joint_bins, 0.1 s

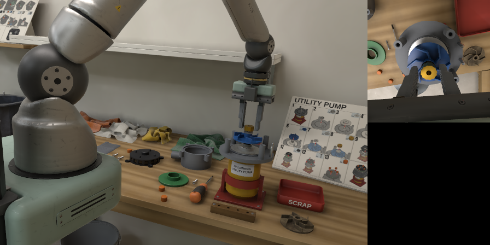R joints 33 34 12 99 -8 48 -21, 526 -213 228, 0 1 -100, 7 -100 -1, 35. Torso joints 581. Base. Camera -325 -480 448, 84 48 -25, 51 -86 7

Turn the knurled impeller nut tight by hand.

135 130 138 128 120 129 89 82 128 128 128 128
